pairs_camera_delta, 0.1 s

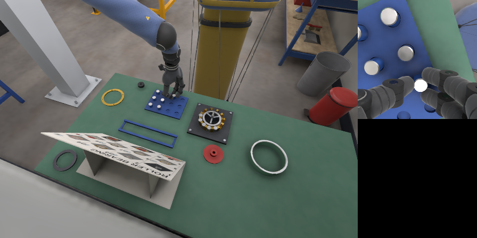R -29 -130 897, 1 56 83, 72 -58 38, 8, tips 0 -16 177, 15 15 178, -15 16 178. Base. Camera 707, 0 -56 -83

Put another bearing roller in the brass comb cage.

position x=+2 y=-2 z=-7 grip=-8 thumb thumb_x=+0 thumb_y=+4 thumb_z=-1 index index_x=+0 index_y=-3 index_z=-1 middle middle_x=+0 middle_y=-4 middle_z=-1 | base forward=+0 left=+0 turn_left=+0.0
